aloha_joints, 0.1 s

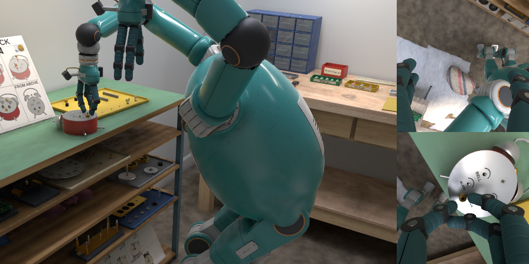R joints 146 51 -98 101 116 -78 120, 482 -35 81, 1 0 -100, 71 -71 1, 0, tips 0 -17 146, 12 15 146, -12 -13 125. L joints 78 145 -8 107 -31 115 -63, 248 362 328, 0 0 -100, 0 -100 0, 126, tips 0 75 145, 12 -74 147, -12 -74 147. Torso joints 328. Base. Camera 14 1334 559, 8 -93 -36, -99 -11 6
[1.360, 2.527, -0.134, 1.868, -0.547, 2.012, -1.108, 1.00, 0.000, 0.075, 0.145, 0.012, -0.074, 0.147, -0.012, -0.074, 0.147, 2.551, 0.888, -1.714, 1.759, 2.019, -1.363, 2.088, 0.00, 0.000, -0.017, 0.146, 0.012, 0.015, 0.146, -0.012, -0.013, 0.125, 0.328, 0.000, 0.000, 0.000]

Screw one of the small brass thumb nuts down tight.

[1.360, 2.527, -0.135, 1.869, -0.548, 2.011, -1.108, 1.00, 0.000, 0.075, 0.145, 0.012, -0.074, 0.147, -0.012, -0.074, 0.147, 2.493, 0.897, -1.640, 1.749, 1.984, -1.411, 1.605, 0.00, 0.000, -0.015, 0.145, 0.012, 0.015, 0.146, -0.012, -0.014, 0.126, 0.328, 0.000, 0.000, 0.000]
